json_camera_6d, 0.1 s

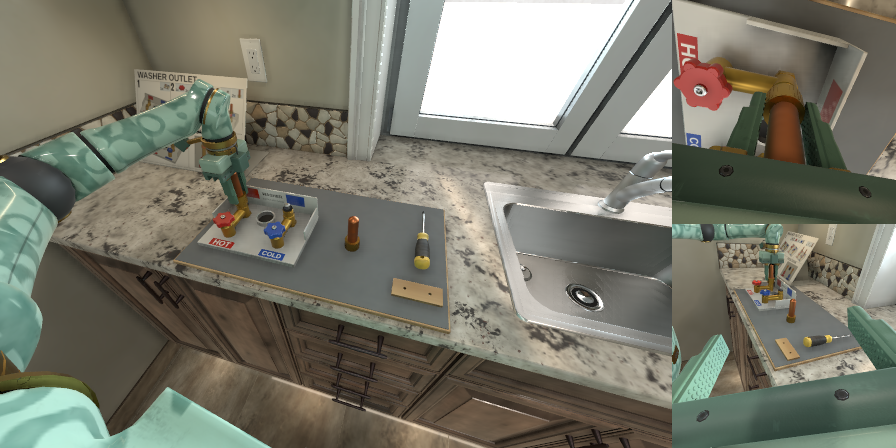R 376 104 187, -77 -39 51, 59 -74 33, 110. L -243 -75 625, 0 72 69, 28 -67 69, 34. Base. Camera 471, 0 -72 -69
{"right": {"position": [0.376, 0.104, 0.187], "rotation": [-0.248, -0.550, -0.798, 0.590, -0.739, 0.326], "gripper": 0.110}, "left": {"position": [-0.243, -0.075, 0.625], "rotation": [-0.960, -0.191, 0.205, 0.280, -0.666, 0.691], "gripper": 0.034}, "base": [0.000, 0.000, 0.000]}

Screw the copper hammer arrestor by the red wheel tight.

{"right": {"position": [0.376, 0.104, 0.187], "rotation": [-0.248, -0.549, -0.798, 0.590, -0.739, 0.326], "gripper": 0.110}, "left": {"position": [-0.243, -0.075, 0.625], "rotation": [-0.722, -0.479, 0.499, 0.692, -0.507, 0.514], "gripper": 0.000}, "base": [0.000, 0.000, 0.000]}
